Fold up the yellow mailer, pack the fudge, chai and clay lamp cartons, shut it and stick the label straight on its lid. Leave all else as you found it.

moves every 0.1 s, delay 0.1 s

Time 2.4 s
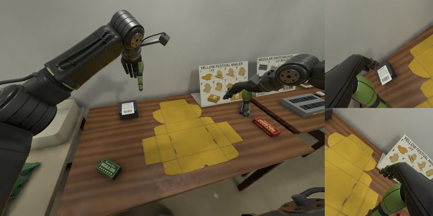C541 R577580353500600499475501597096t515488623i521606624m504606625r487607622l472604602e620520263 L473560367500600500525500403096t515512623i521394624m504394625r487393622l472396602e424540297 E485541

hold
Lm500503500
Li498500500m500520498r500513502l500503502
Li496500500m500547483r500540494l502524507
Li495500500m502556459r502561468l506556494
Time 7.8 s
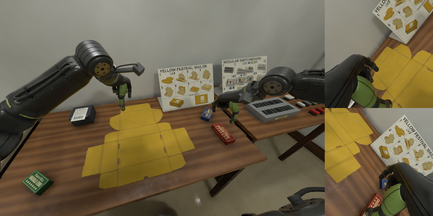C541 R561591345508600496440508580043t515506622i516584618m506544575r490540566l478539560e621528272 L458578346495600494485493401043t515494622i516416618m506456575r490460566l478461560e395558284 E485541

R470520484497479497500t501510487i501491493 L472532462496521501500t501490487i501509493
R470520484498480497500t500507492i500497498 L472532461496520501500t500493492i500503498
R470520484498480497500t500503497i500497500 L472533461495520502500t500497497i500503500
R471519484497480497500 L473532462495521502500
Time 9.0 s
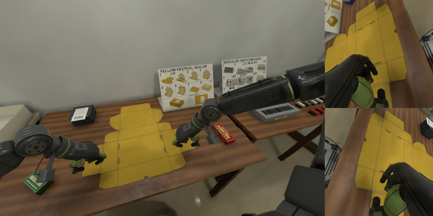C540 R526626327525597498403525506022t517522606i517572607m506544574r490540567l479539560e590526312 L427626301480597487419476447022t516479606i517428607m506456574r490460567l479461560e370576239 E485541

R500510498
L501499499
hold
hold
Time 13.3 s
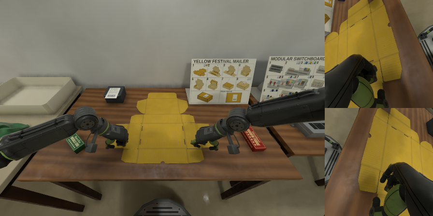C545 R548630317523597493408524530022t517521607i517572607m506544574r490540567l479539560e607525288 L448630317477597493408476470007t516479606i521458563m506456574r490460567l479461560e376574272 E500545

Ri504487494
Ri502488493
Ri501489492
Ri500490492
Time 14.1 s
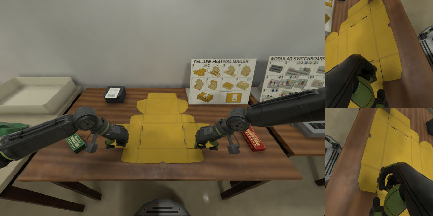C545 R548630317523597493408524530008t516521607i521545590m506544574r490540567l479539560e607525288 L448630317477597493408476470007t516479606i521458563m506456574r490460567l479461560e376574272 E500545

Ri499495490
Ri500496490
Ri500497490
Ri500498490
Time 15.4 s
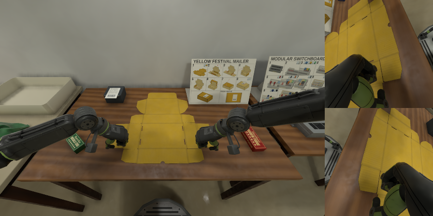C545 R548630317523597493408524530007t516521607i521542563m506544574r490540567l479539560e607525288 L448630317477597493408476470007t516479606i521458563m506456574r490460567l479461560e376574272 E500545

R511496502501502498500
R517494503501503497500
R523493504502505497500e508493487
R528491504503506496500e509491483
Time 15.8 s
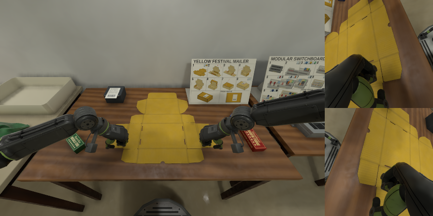C545 R556628319526596493410527535007t516521607i521542563m506544574r490540567l479539560e610523284 L448630317477597493408476470007t516479606i521458563m506456574r490460567l479461560e376574272 E500545

R532490504503507496500e511493480
R535490503502508496500
R537489502502508495500
R539489499502509495500
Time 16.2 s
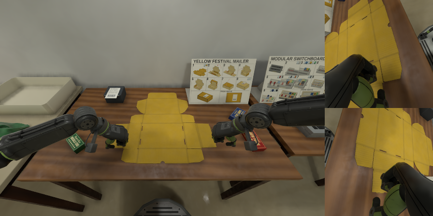C545 R571624321531595494417531546007t516521607i521542563m506544574r490540567l479539560e616521274 L448630317477597493408476470007t516479606i521458563m506456574r490460567l479461560e376574272 E500545

R539490496502510496500
R537492493502510498500
R533494491502510499500
R530497489501510499500e514511468
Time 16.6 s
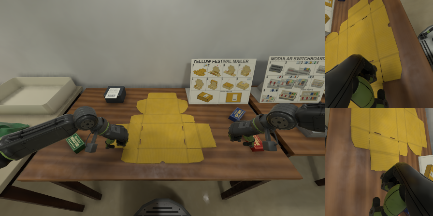C545 R587621318533594492426531559007t516521607i521542563m506544574r490540567l479539560e623523259 L448630317477597493408476470007t516479606i521458563m506456574r490460567l479461560e375574272 E500545

R524500487500509500500e514517469
R518503487499508502500e513522472
R511506488499507503500e512525474
R504509489498505504500e510532480
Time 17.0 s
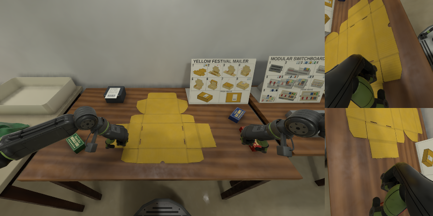C545 R595623313528595487433529568007t516521607i521542563m506544574r490540567l479539560e629533246 L448630317477597493408476470007t516479606i521458563m506456574r490460567l479461560e375574272 E500545

R495511490498503505500e508535484
R488513493498501506500e506538489
R481513496498499506500e504540495
R477512499498497506500
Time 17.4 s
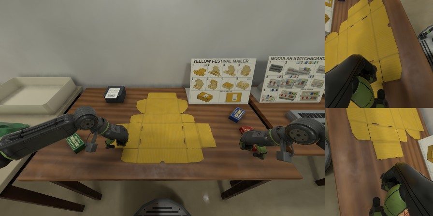C545 R590628310520597484431525568007t516521607i521542563m506544574r490540567l479539560e632549241 L448630317477597493408476470007t516479606i521458563m506456574r490460567l479461560e375574272 E500545

R472510501498496505500e500535507
R468508503499494505500
R464506506500491504500e495532518
R465505506499490503500e493530521
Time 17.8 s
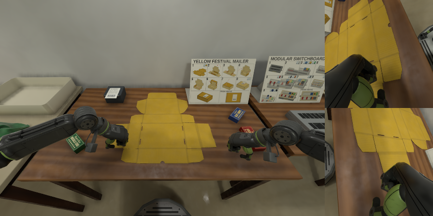C545 R576633311514598483424522561007t516521607i521542563m506544574r490540567l479539560e631564246 L448630317477597493408476470007t516479606i521458563m506456574r490460567l479461560e375574272 E500545

R466500507500490502500e492523523
R468499506500490501500e491519524
R469498506501490500500e491514525
R472496506501490499500e491510525
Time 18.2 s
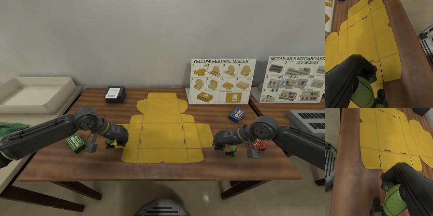C545 R562633314515598485415520548007t516521607i521542563m506544574r490540567l479539560e627573257 L448630317477597493408476470007t516479606i521458563m506456574r490460567l479461560e376574272 E500545

R475495505501490499500e490508524
R479495504501491498500e491505521
R482495503502492498500e492503518
R485495502502493498500e493501516
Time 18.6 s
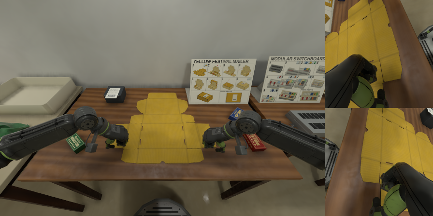C545 R553632317519598489409522536007t516521607i521542563m506544574r490540567l479539560e623575266 L448631317477597493408476470007t516479606i521458563m506456574r490460567l479461560e376574272 E500545

R488496501501494498500e494501514
R491497502501496498500e495500511
R494497501501497499500
R497498500
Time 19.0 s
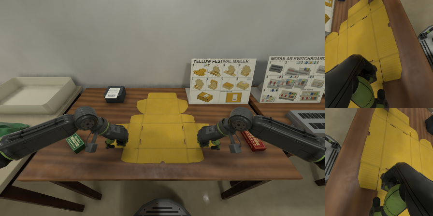C545 R549631318523597492408524530007t516521607i521542563m506544574r490540567l479539560e621575271 L448630317477597493408476470007t516479606i521458563m506456574r490460567l479461560e376574272 E500545

L500499499
hold
hold
R500501499 L500501499
R499513499 L501514499
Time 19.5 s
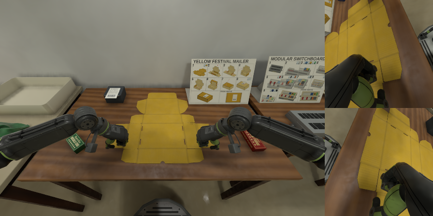C545 R549631318523597492408524530007t516521607i521542563m506544574r490540567l479539560e620575271 L448631317477597493408476470007t516479606i521458563m506456574r490460567l479461560e376574272 E500545

R498526498 L503526500500499500500
R497529498 L503529500
R497524498 L502525499
R499517499501500499500 L502518499
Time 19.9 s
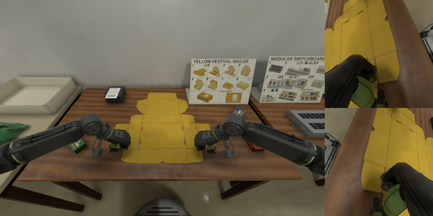C545 R548642317523597492408524530007t516521607i521542563m506544574r490540567l479539560e619580271 L449642317477597492408476469007t516479606i521458563m506456574r490460567l479461560e377579272 E500545

R499512499 L502512499
R499509499 L501509499
R499508499 L501509499
R499505499
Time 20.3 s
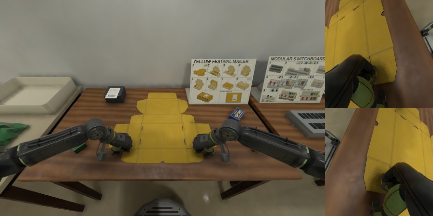C545 R548647317524597493408525530007t516521607i521542563m506544574r490540567l479539560e618582271 L449647317477597492408476469007t516479606i521458563m506456574r490460567l479461560e378581272 E500545

L500501499
hold
hold
R500502499 L499503499
R500505499 L499505499
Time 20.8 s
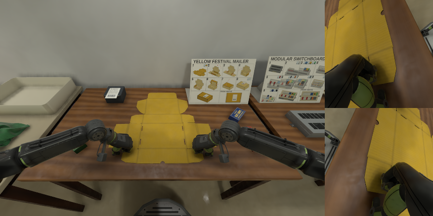C545 R547648318523597493408524530007t516521607i521542563m507543574r490540567l479539560e618583271 L450648317478597493408477469007t516479606i521458563m506457574r490460567l479461560e378582272 E500545

R501505499 L499505499
L499505499
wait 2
R501502499 L499503499
R499501499 L500501499
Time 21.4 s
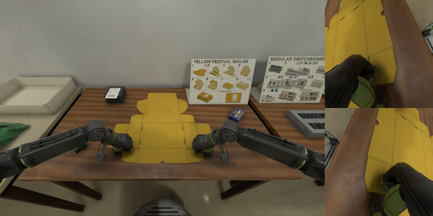C545 R547648318523597494408523530007t516521607i521542563m507543574r490540567l479539560e618583271 L450648318479597494408478469007t516479606i521458563m506457573r490460567l479461560e378582272 E500545

R494500499 L505500499
R489500499 L511500499
R487500499 L514501499
R487499499 L513500499
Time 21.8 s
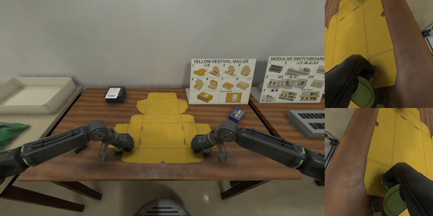C545 R545648318523597493408524530006t516521607i521542563m507543574r490540567l479539560e617584272 L452648317478597493408477469007t516479606i521458563m506457573r490460567l479461560e380583273 E500545

R489495499 L510495499
R491488499 L508488499
R489478499t502504497 L511478499
R485472499 L515471498
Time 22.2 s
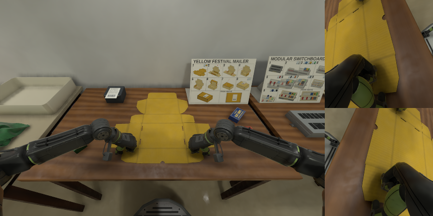C545 R542646318524597493408525530011t514517610i521542563m506544574r490540567l479539560e615584274 L454646317477597492408475469011t514483609i521458563m506456574r490460567l479461560e381583275 E500545

R479471498e492495516 L521470498
R474475498e489497519 L527474498
R470481498 L531481498
R467487498 L533487499
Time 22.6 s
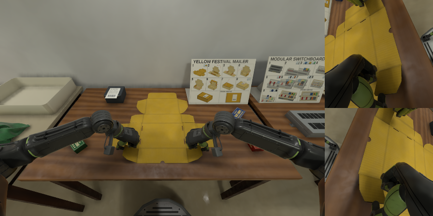C545 R535633318525597494408525530013t514515609i521542563m506544574r490540567l479539560e611582282 L461633318476597493408475469013t513485609i521458563m506456574r490460567l479461560e385581283 E500545

R465496498 L534496499e522506522
R466503499499500501500 L533503499
R469510499 L531509499
R473515499 L528514499
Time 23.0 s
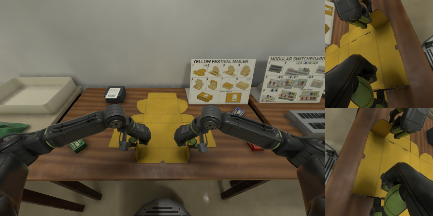C545 R523629318524597493408525529006t516522605i521542563m506544574r490540567l479539560e604584289 L474629318477597493408475470006t515478605i521458563m506456574r490460567l479461560e393583291 E500545

R479518499 L521520499
R485520498 L514521498
R494522498 L506523498
R500522499 L500522498
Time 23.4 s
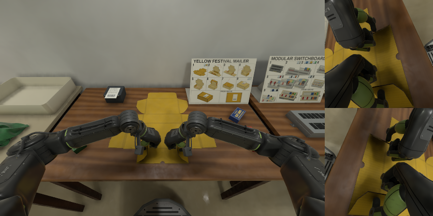C545 R513638317524597492408525529007t516521606i521542563m506544574r490540567l479539560e596591291 L483638317477597492408475470007t516479606i521458563m506456574r490460567l479461560e401589292 E500545

R502519499 L498518499
R502515500 L498515500
R501507500 L499508500
R500498499 L499499499
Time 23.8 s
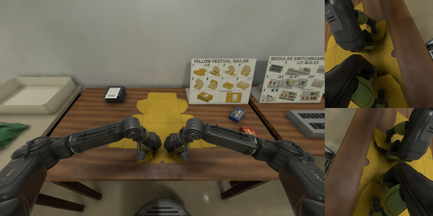C545 R514646317524597492408525529007t517521606i521542563m506544574r490540567l479539560e596593289 L483646317477597492408476470007t516479606i521458563m506456574r490460567l479461560e401592291 E500545

R501484499 L498484499
R504469500 L496468500
R512460501 L489459501
R519460503 L481459503
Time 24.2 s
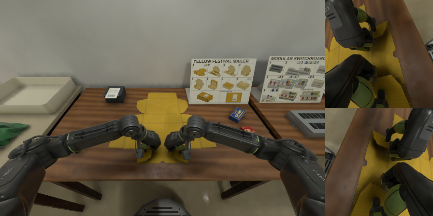C545 R515637317523597493408524530007t516521606i521542563m506544574r490540567l479539560e598588290 L482637317477597493408476470007t516479606i521458563m506456574r490460567l479461560e398587292 E500545

R525468512 L474467512
R530477523 L470477522
R533486531 L467487531499500500500
R532493536 L467493535
